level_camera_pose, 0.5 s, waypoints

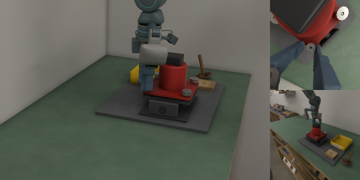R 47 398 1065, 0 100 0, 12 0 -99, 34. Camera 488, 1 36 93, 100 -4 0
R512600516500600500512500401034

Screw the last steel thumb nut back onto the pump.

R516599517500600500592500460034
